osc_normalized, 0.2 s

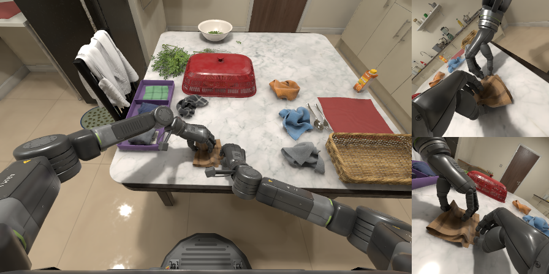R 438 -66 19, 32 23 -92, 95 -11 31, 12, tips 15 33 124, 21 60 126, 4 60 126, -13 61 122, -28 63 110. L 472 11 25, -1 -20 -98, 3 98 -21, 34, tips 15 -23 124, 21 -71 125, 4 -71 125, -12 -72 122, -27 -73 110. Base. Head 0 52. Camera 78 0 641, 60 0 -80, 0 -100 0

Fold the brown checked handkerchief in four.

[0.000, 0.000, 0.000, 0.000, 0.000, 0.000, 0.63, 0.000, 0.000, 0.000, 0.000, 0.000, 0.000, 0.000, 0.000, 0.000, 0.000, 0.000, 0.000, 0.000, 0.000, 0.000, -0.003, -0.001, -0.007, 0.069, -0.010, -0.001, 0.40, 0.005, -0.026, 0.000, 0.000, 0.007, 0.000, 0.000, 0.007, 0.000, 0.000, 0.032, 0.000, 0.000, 0.032, 0.000, 0.000, 0.000, 0.000, 0.000, 0.000]
